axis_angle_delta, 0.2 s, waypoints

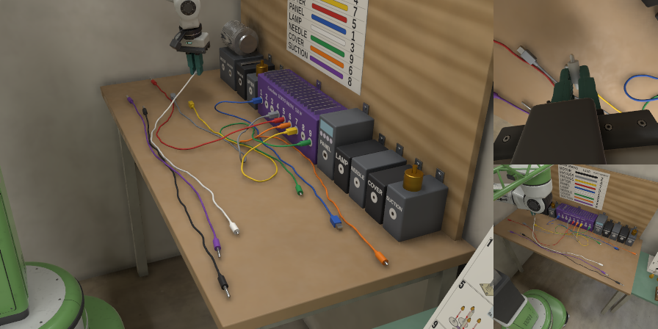R 600 336 957, 12 15 -98, 77 -63 0, 12. Base. Camera 121 -1336 1553, 32 82 -48, 93 -37 -2

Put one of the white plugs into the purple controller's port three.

position: 2.2 -4.9 0.5; rotation: 0.00 0.00 -1.00 9.5; gripper: 0.0
base: 0.0 0.0 0.0
